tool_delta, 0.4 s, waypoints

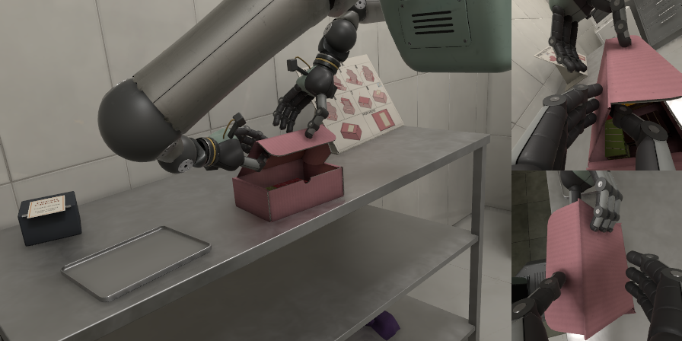R 71 236 1097, -52 81 -26, -53 -7 84, 80, tips 0 -51 145, 23 47 147, 0 47 147, -23 47 147. L -18 269 1055, 67 21 71, 46 63 -62, 6, tips 0 20 145, 23 -2 145, 0 -4 147, -23 -6 146. Base. Camera 1214, -3 29 96, 99 10 0

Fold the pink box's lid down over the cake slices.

R499501502499500500495t500505500i500500500m500500500r500501500 L499491496492498498503t500502500i500497500m500497500r500497500 B500500500
